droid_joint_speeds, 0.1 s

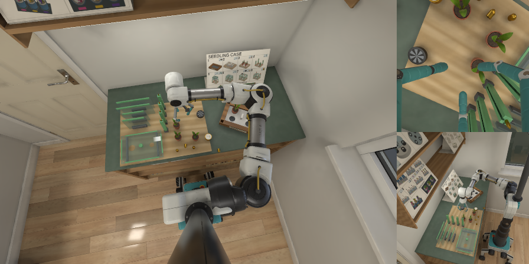R joints 94 24 -86 111 95 -95 -1, 508 14 176, -1 -1 -100, 2 100 -1, 60, tips 0 -36 199, 31 18 199, -31 18 199. Torso joints 372. Base. Camera 56 -15 1032, 35 -6 -93, -17 -99 0

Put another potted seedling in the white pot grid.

[-0.08, -0.19, -0.05, -0.09, -0.10, 0.05, 0.09, 0.66, 0.000, 0.000, 0.000, 0.000, 0.000, 0.000, 0.000, 0.000, 0.000, 0.000, 0.000, 0.000, 0.00]
